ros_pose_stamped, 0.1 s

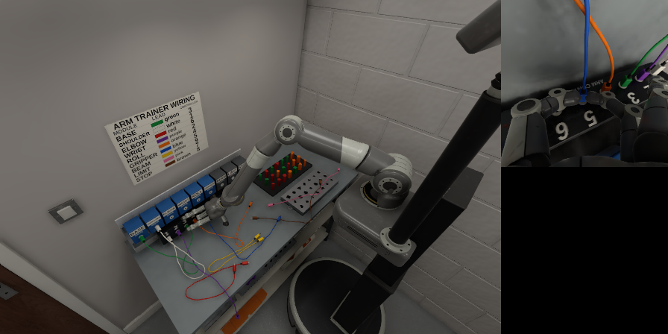R 675 451 55, 51 37 -78, -2 91 42, 6, tips 0 -18 156, 30 114 166, 0 12 160, -30 115 165. Base. Camera -53 759 1084, 56 -49 -67, -68 -74 -2
pose: {position: {x: 0.6748, y: 0.4506, z: 0.0554}, orientation: {x: 0.047, y: 0.941, z: 0.212, w: 0.260}}
gripper: {position: 0.0063}
thumb: {thumb_x: 0.0000, thumb_y: -0.0180, thumb_z: 0.1565}
index: {index_x: 0.0303, index_y: 0.1143, index_z: 0.1656}
middle: {middle_x: 0.0000, middle_y: 0.0116, middle_z: 0.1597}
ring: {ring_x: -0.0303, ring_y: 0.1152, ring_z: 0.1647}
base: {forward: 0.0000, left: 0.0000, turn_left: 0.000}

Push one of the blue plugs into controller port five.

pose: {position: {x: 0.6798, y: 0.4504, z: 0.0562}, orientation: {x: 0.047, y: 0.941, z: 0.212, w: 0.260}}
gripper: {position: 0.0000}
thumb: {thumb_x: 0.0000, thumb_y: -0.0002, thumb_z: 0.1465}
index: {index_x: 0.0303, index_y: 0.1065, index_z: 0.1709}
middle: {middle_x: 0.0000, middle_y: -0.0164, middle_z: 0.1398}
ring: {ring_x: -0.0303, ring_y: 0.1074, ring_z: 0.1700}
